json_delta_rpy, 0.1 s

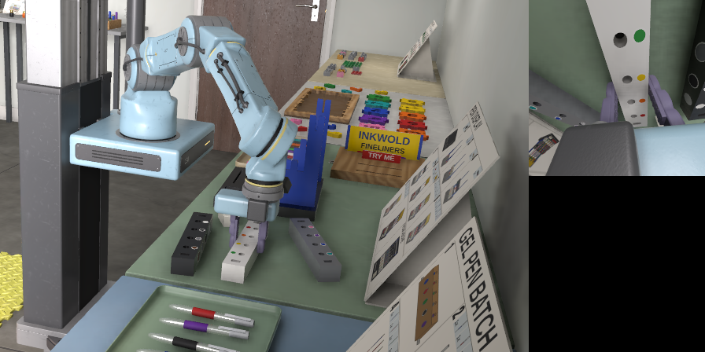R 481 -556 26, 0 -1 -100, -100 -1 0, 36. Base. Camera 667 -1573 494, -17 93 -31, 97 21 9

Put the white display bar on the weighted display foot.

{"arm": {"position": {"x": -0.1, "y": 0.0, "z": 3.4}, "grip": 0.00}}
